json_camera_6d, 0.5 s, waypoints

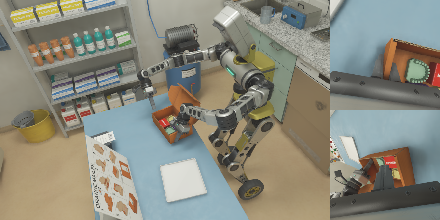R -69 -17 1608, 31 95 3, -20 4 98, 0. L 62 168 1527, -28 84 47, -49 -54 68, 10. Base. Camera 1165, -11 -74 -66
{"right": {"position": [-0.069, -0.017, 1.608], "rotation": [-0.930, 0.308, -0.201, -0.199, 0.038, 0.979], "gripper": 0.000}, "left": {"position": [0.062, 0.168, 1.527], "rotation": [-0.825, 0.041, -0.563, -0.493, -0.540, 0.682], "gripper": 0.010}, "base": [0.000, 0.000, 0.000]}

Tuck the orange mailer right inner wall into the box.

{"right": {"position": [-0.069, -0.018, 1.608], "rotation": [-0.930, 0.309, -0.201, -0.199, 0.038, 0.979], "gripper": 0.005}, "left": {"position": [0.062, 0.169, 1.529], "rotation": [-0.823, 0.005, -0.569, -0.479, -0.544, 0.689], "gripper": 0.007}, "base": [0.000, 0.000, 0.000]}
